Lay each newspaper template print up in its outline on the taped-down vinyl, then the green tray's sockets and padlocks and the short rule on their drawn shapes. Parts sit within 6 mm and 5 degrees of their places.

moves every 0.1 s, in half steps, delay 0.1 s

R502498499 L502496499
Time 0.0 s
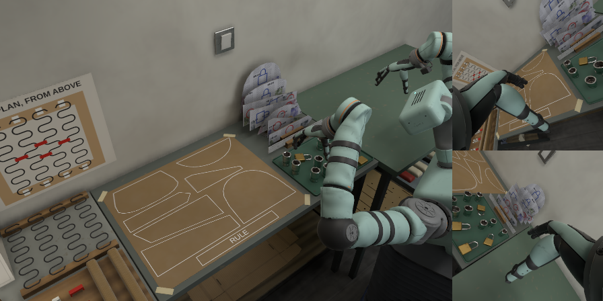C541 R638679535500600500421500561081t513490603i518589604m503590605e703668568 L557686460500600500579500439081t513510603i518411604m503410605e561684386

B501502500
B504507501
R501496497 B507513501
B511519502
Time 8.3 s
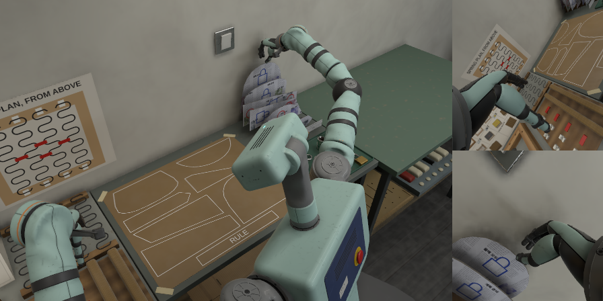C541 R531680595480594527444467576018t513524605i518555606m504555605e591666507 L418666368500600500530500405081t513510603i518411604m503410605e452664293

hold
hold
R501518497t500502500i500497500m500498500
R502538495497500499500t500506500i500493500m500495500
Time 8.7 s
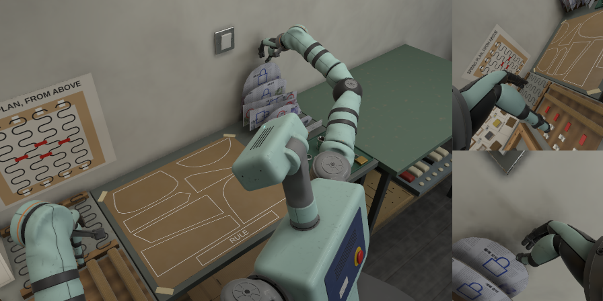C541 R531680595480594527444467576018t513524605i518555606m504555605e592666506 L419666368500600500530500405081t513510603i518411604m503410605e452664293

R502538495m500495500
R502526496500500500500t500506500i500493500m500494500
R502512496t500505500i500493500m500494500
Rt500505500i500494500m500494500
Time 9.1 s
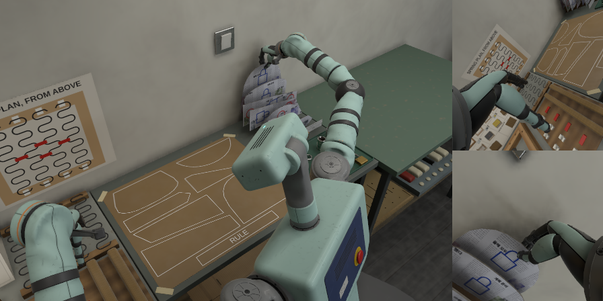C541 R532688595480595526444468576007t513529605i518548606m504549606e594667506 L419666368500600500530500405081t513510603i518411604m503410605e452664293

Rt500506500m500494500
Rt500504498i500496498m500499499
Rt501509497i499494498
Rt502513495i499492497m500499498
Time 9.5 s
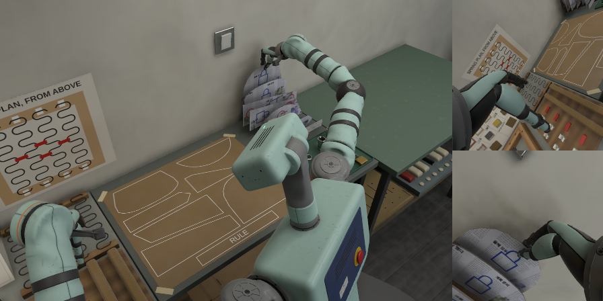C541 R532688594480595526444468576000t512531606i518544606m503544606e594667506 L419666367500600500530500405081t513510603i518411604m503410605e452664293

R502492499499500498500t502514495m500498498
R501472497492500493500t502513495m500498499
R497450490484500488500i499494497
R472450470484500488500
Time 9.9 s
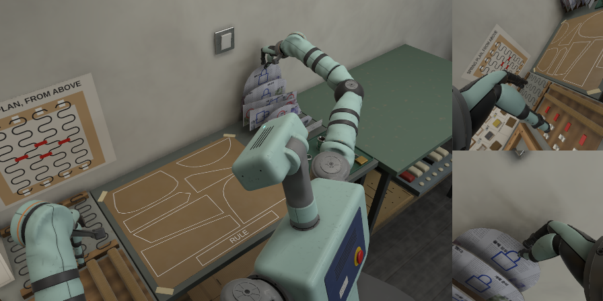C541 R532685594484596521443474578000t513531605i518542605m503544604e589666508 L419666368500600500530500405081t513510603i518411604m503410605e452664293

R443462447485500490500 L500498496
R419478431492500493500
R404494421
R404502419499500498500e478488501
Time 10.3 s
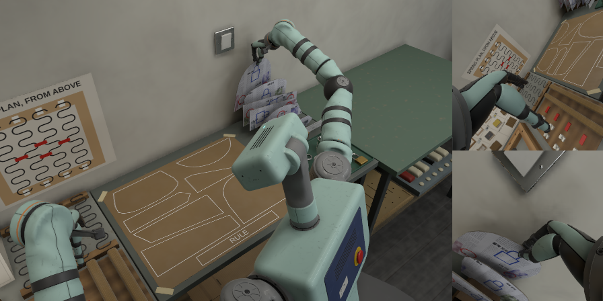C541 R520679585490599513442484580000t512531605i517541605m503544605e584664508 L418666367500600500530500405081t513510603i518411604m503410605e452664293

R402502420i500497499e466484501
R402502420
R402504420
R401502418497498499500
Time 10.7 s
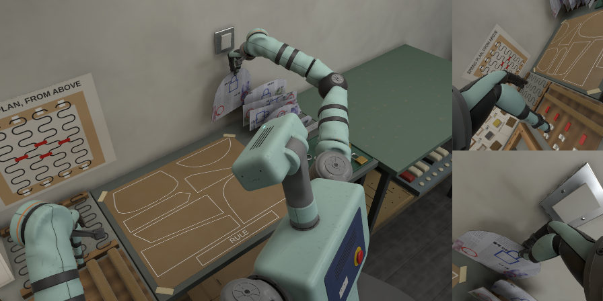C541 R495681565491599513442485580000t512532605i517542605m503544605e576661509 L418666367500600500530500405081t513510603i518411604m503410605e452664293

R404502416
R424508407491500496500
R452516399483500491500e454482492
R499524397477500483500e482482492
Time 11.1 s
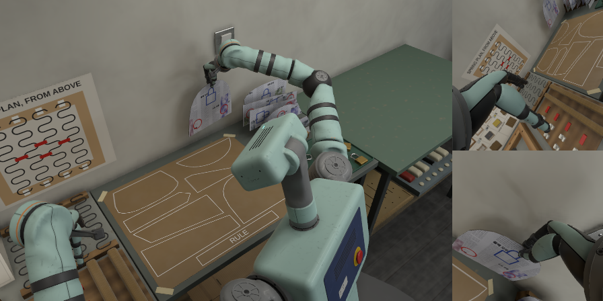C541 R476683545494600507441490580000t512532605i517542605m503544605e564658508 L418666367500600500530500405081t513510603i518411604m503410605e452664293

R543528397469498478500e513488495
R568532404465498474500
R572534408462500473500
R572536408462500473500
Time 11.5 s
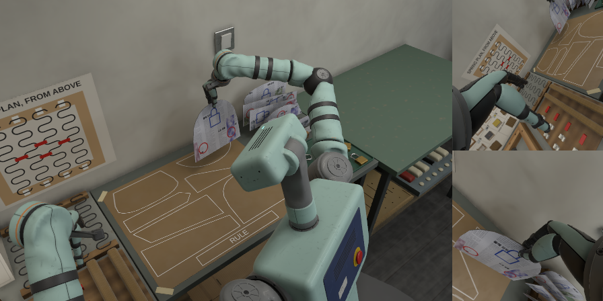C541 R484689525508599489441514580000t512532605i517542605m503544605e568656507 L418666367500600500530500405081t513510603i518411604m503410605e452664293

R572538408461500472500
R572538408461500472500
R571538411461498472500
R566534419465498474500
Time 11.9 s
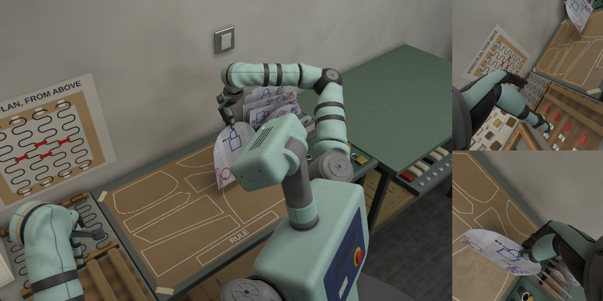C541 R502699501529587460448549570000t512532605i517542605m503544605e577658507 L418666367500600500530500405081t513510603i518411604m503410605e452665293

R558530428468500477500
R542530449477500483500
R526530469485500490500
R513524486491500496500
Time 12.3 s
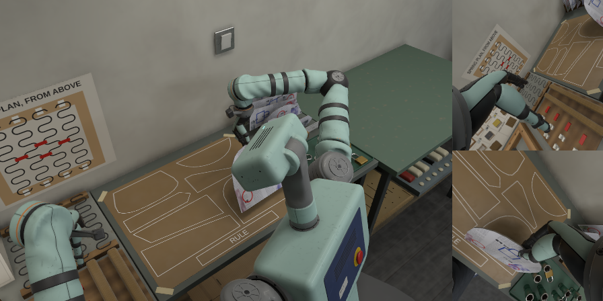C541 R512706488540574446456567560000t512532605i517542605m503544605e580659507 L418666367500600500530500405081t513510603i518411604m503410605e452665293

R506516494
R503508498497500499500
hold
hold
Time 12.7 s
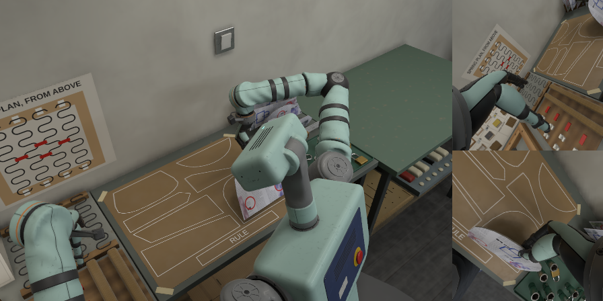C541 R514710486542571443457571557000t512532605i517542605m503544605e580660508 L418666367500600500530500405081t513510603i518411604m503410605e452665293

hold
hold
R503496501
R503498501
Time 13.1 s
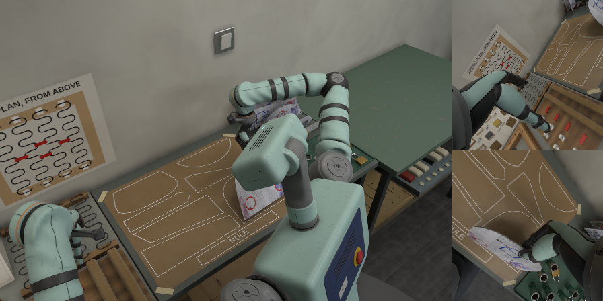C541 R514710486542571443457571556000t512532605i517542605m503544605e580660508 L418666367500600500530500405081t513510603i518411604m503410605e452665293

R503498501
hold
hold
R503504498506508494500
R502514499507514489500m500497498
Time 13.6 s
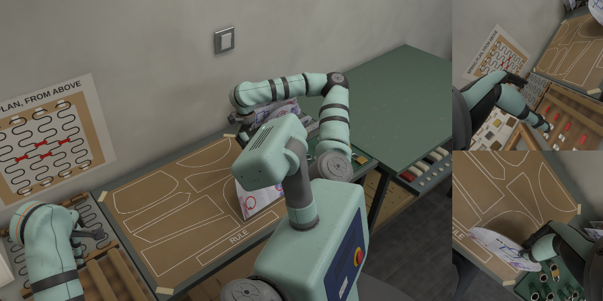C541 R514710486542571443457571556000t512532605i517542605m503544605e581661508 L418666367500600500530500405081t513510603i518411604m503410605e452665293

R495522507507512492500e478492501
R488530519507506496500
R484534528507502501500
R478538531507502505500
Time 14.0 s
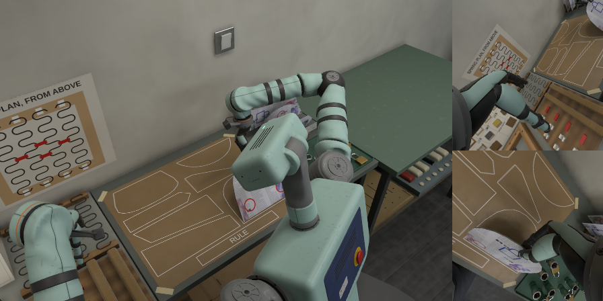C541 R512717489541572444467569564000t512532605i517542605m503544604e576660508 L418666367500600500530500405081t513510603i518411604m503410605e452664293

R478542531508502507500
R480546530507500505500
R483548526507500505500
R485550522508500507500
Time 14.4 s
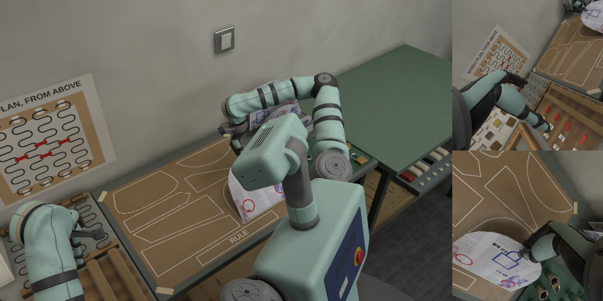C541 R506727496539575447465565567000t512532605i517543606m503544604e571663510 L418666367500600500530500405081t513510603i518411604m503410605e452664293

R488552519508500507500
R490554515508500507500
R491552512507498508500
R494544510506498506500i500491497m501497499
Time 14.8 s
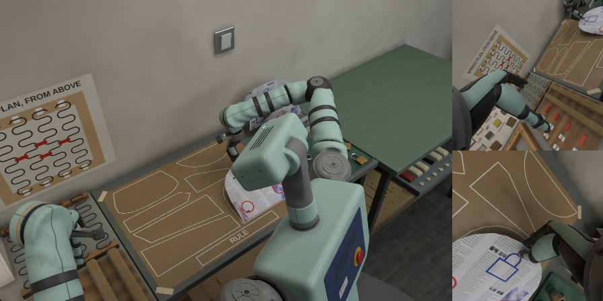C541 R503739500536579451463560571002t512531605i518546607m503545605e568667511 L418666367500600500530500405081t513510603i518411604m503410605e452664292

R497530506505500504500
R499516503
R501506502504500502500
hold
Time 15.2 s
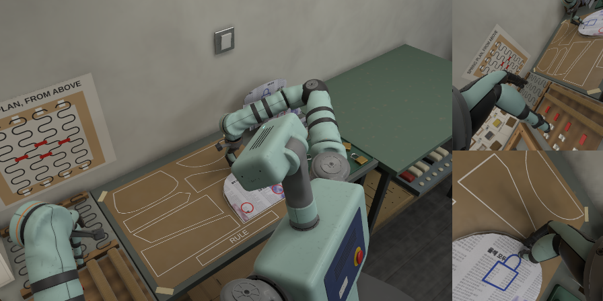C541 R502745502535581452462559571003t512530605i519547607m504546606e567669512 L418666367500600500530500405081t513510603i518411604m503410605e452664292

R502498499
Rt504514495i498489496m500496497
Rt503511497i498491497m500497498
Rt501504499i499497499m500499499
Rt500499500i500501500m500501500
Rt500499500m500501500
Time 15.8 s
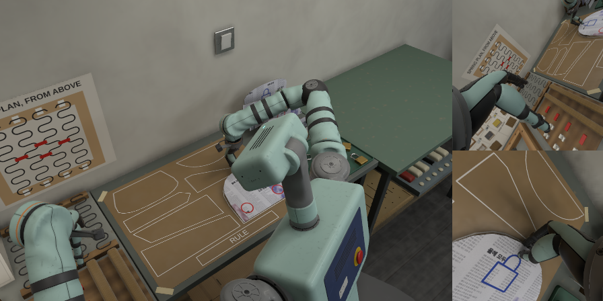C541 R502746502535581453462558572005t512529605i519547607m504546605e567669512 L418666367500600500530500405081t513510603i518411604m503410605e452664293

Rt500499500i501503501m500502500
Rt500499500i501505501m500503500
Rt501496500i500508500m500506500
Rt501495499i499508498m500507499
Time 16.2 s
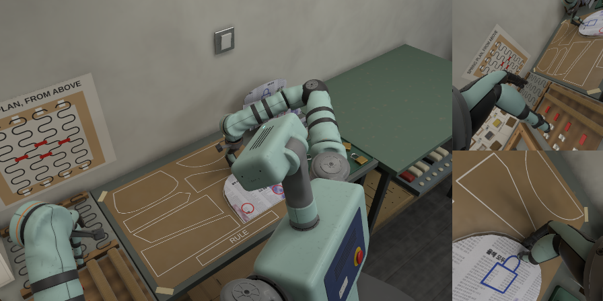C541 R502746502534581453461558572010t511527605i519550607m504549606e567669512 L418666367500600500530500405081t513510603i518411604m503410605e452664292

Rt501498499i499505498m500504499
Rt500501500i499502498m500501500
Rt500502500i500500499m500499500
Ri500499500
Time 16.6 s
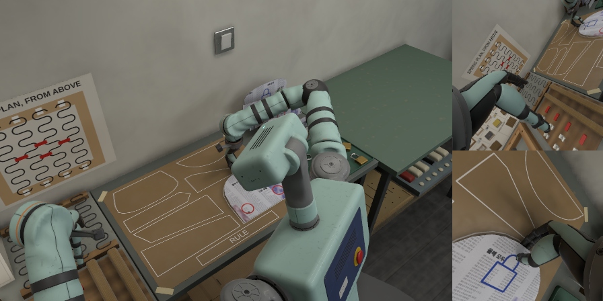C541 R502746502534582453461557572018t512524605i518555606m504555605e567669512 L418666367500600500530500405081t513510603i518411604m503410605e452664292

Rm500499500
Ri500499500
hold
R501496502t500499500i500501500m500501500
R496490509504500502500
R492478518507500505500
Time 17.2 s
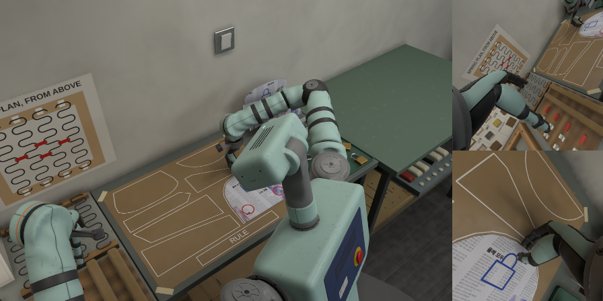C541 R502746502534582453461558572016t512525605i518553606m504554605e567669512 L418666367500600500530500405081t513510603i518411604m503410605e452664292

R492450523510500506500
R495424528513500506500
R512414550515498510500
R531414575517494513500
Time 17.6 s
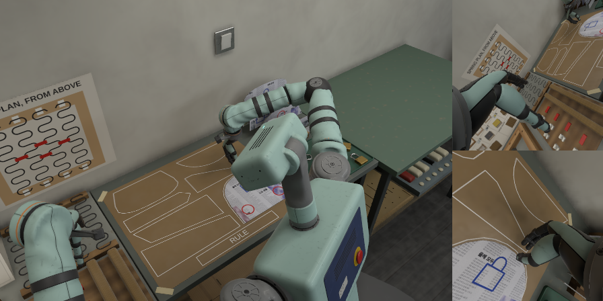C541 R500736508531586460459550576018t512524605i518555606m504554605e570666511 L418666367500600500530500405081t513510603i518411604m503410605e452664292

R541418589518494515500
R543422595519494517500
R543424595520492519500
R542424594519492517500
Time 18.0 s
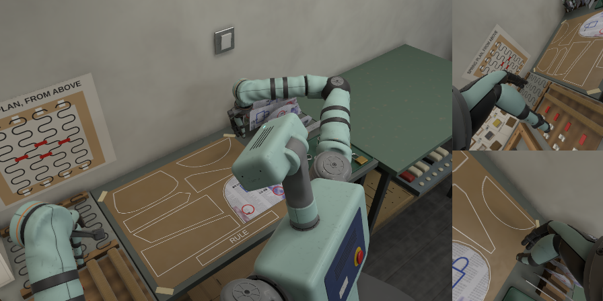C541 R507718527521594473451534580018t512524605i518555606m504554605e584665508 L419666367500600500530500405081t513510603i518411604m503410605e452664292

R541428596521494516500
R538432600522494518500
R534440605523494519500
R530452609524496518500
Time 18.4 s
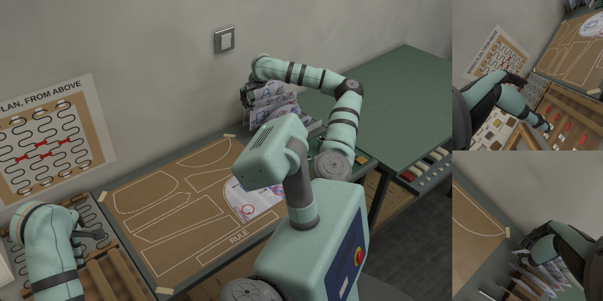C541 R516703549509599488443515580018t512524605i518555606m504555605e593666506 L418666367500600500530500405081t513510603i518411604m503410605e452664293

R531464616524500518500
R533476615524500518500
R541494601521500513500
R551510582514502508500
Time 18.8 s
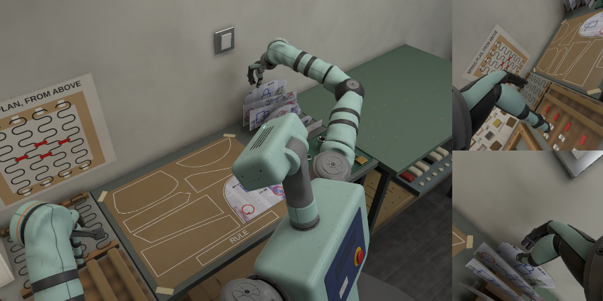C541 R522695575495600504440494580018t512524605i518555606m504555605e593666506 L418666367500600500530500405081t513510603i518411604m503410605e452664293

R548518556507502505500
R538518534
R527512519
R515506510
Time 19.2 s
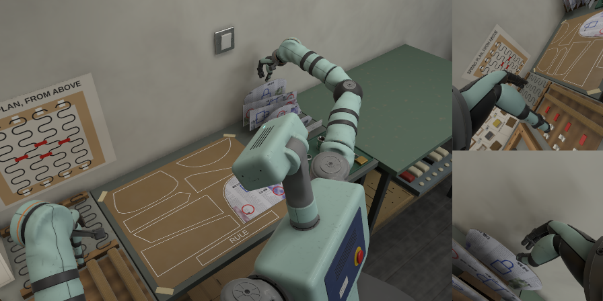C541 R533699590491599510441486580018t512524605i518555606m504555605e592668507 L419666368500600500530500405081t513510603i518411604m503410605e452664293

hold
R502498499
hold
hold
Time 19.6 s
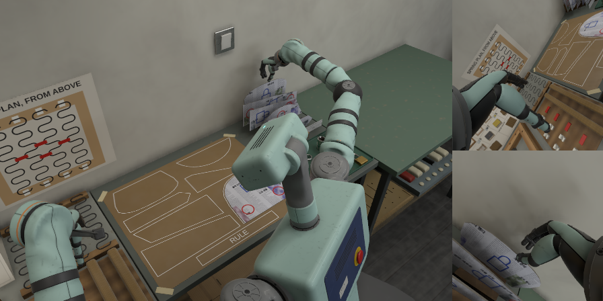C541 R534699591491599511442486580018t512524605i518555606m504555605e592668507 L419666367500600500530500405081t513510603i518411604m503410605e452664293

hold
hold
R500496496
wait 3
R502516495t500506500i500493500m500495500
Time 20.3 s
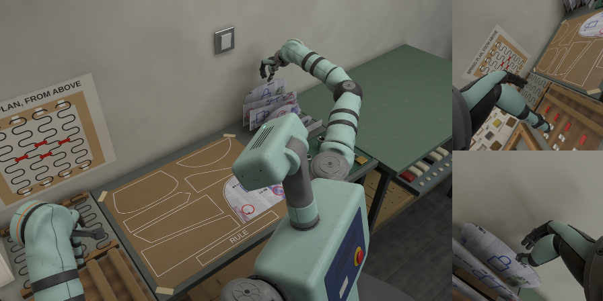C541 R534699591491599511442486580018t512524605i518555606m504555605e592668507 L419666367500600500530500405081t513510603i518411604m503410605e452664293

R501534493
R501534493i500493500m500495500
R501524497t500505500i500493500m500495500
R502512499t500505500i500493499m500495500
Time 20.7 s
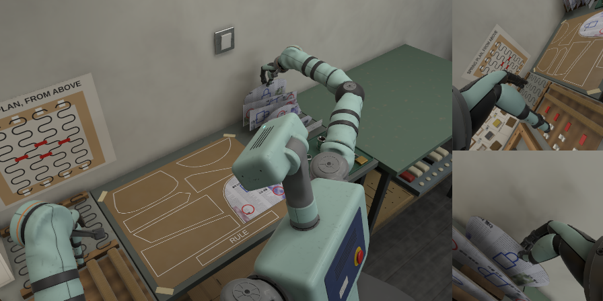C541 R534707590491599511442486580005t512530605i518547606m504549605e594669507 L419666368500600500530500405081t513510603i518411604m503410605e452664293

Rt500505500m500495500
Rt500501499m500498499
Rt501506498i499495498
Rt501510496i499493497m500499498
Rt501512496i499492497m500498499
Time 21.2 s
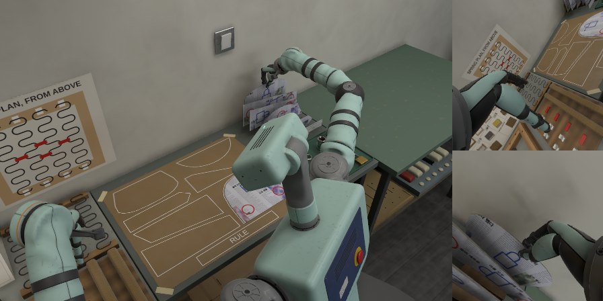C541 R534708590491599511442486580000t512533605i518543606m504545605e594669507 L419666367500600500530500405081t513510603i518411604m503410605e452664293

R501492497
R500470496496500498500
R493450492492498493500i498491497
R464450472493494492500
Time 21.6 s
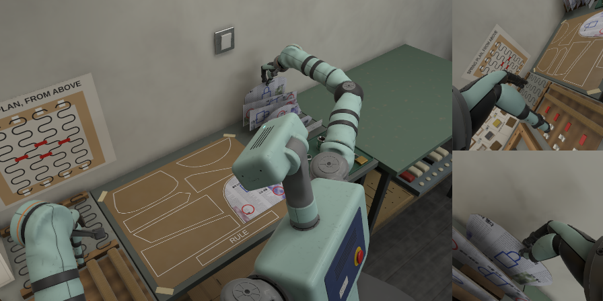C541 R534704590493599509441489580000t512533604i518544606m504545605e593669507 L419666368500600500530500405081t513510603i518411604m503410605e452664293

R430460450495490496500
R411472436496486498500
R404482428499484498500
R400486426499482498500
